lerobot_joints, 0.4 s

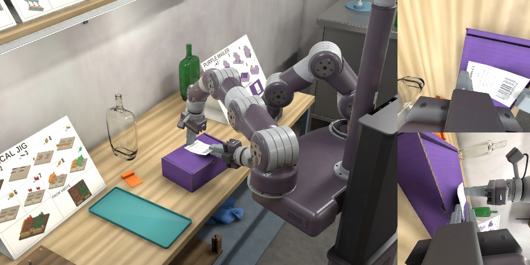R joints -35 42 77 60 30 -76 -90, 494 -19 892, 97 8 -24, 24 1 97, 12. L joints -21 83 -13 59 -7 42 -59, 612 -7 879, 18 2 -98, -98 -8 -18, 0. Torso joints 783. Base. Camera -545 1000 1882, 63 -57 -53, -68 -74 -1
{"right_j1.pos": -35.0, "right_j2.pos": 41.9, "right_j3.pos": 77.1, "right_j4.pos": 60.5, "right_j5.pos": 30.3, "right_j6.pos": -75.5, "right_j7.pos": -89.9, "right_grip.pos": 13, "left_j1.pos": -21.3, "left_j2.pos": 83.4, "left_j3.pos": -12.8, "left_j4.pos": 58.9, "left_j5.pos": -6.9, "left_j6.pos": 41.6, "left_j7.pos": -59.1, "left_grip.pos": 0, "t1.pos": 783.1, "forward.pos": 0.0, "left.pos": 0.0, "turn_left.pos": 0.0}

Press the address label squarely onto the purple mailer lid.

{"right_j1.pos": -39.6, "right_j2.pos": 41.9, "right_j3.pos": 80.6, "right_j4.pos": 62.3, "right_j5.pos": 34.4, "right_j6.pos": -80.2, "right_j7.pos": -87.1, "right_grip.pos": 9, "left_j1.pos": -21.2, "left_j2.pos": 84.0, "left_j3.pos": -12.7, "left_j4.pos": 58.3, "left_j5.pos": -6.8, "left_j6.pos": 41.5, "left_j7.pos": -59.2, "left_grip.pos": 0, "t1.pos": 782.7, "forward.pos": -0.1, "left.pos": 0.1, "turn_left.pos": 0.0}
